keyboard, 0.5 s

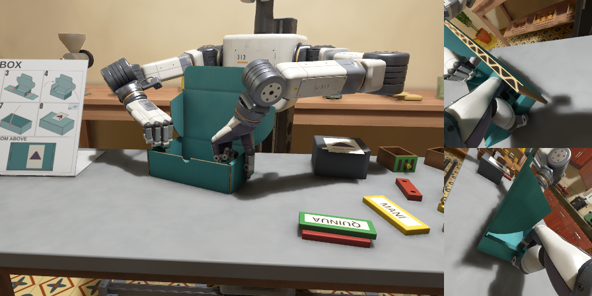R -147 241 707, 9 99 -6, 80 -11 -59, 0, tips 15 35 124, 16 53 126, 7 45 64, -10 41 57, -22 41 52. L 41 265 648, 11 99 -12, 69 -17 -70, 23, tips 15 -21 125, 15 -73 126, 6 -44 75, -10 -40 66, -22 -39 60. Base. Camera 287, 0 31 95, 100 -1 0

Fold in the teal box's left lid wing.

R> d7 f1 w13 e4 L> d4 r4 s1 z9 thumb -1 6 -1 index 0 -6 -1
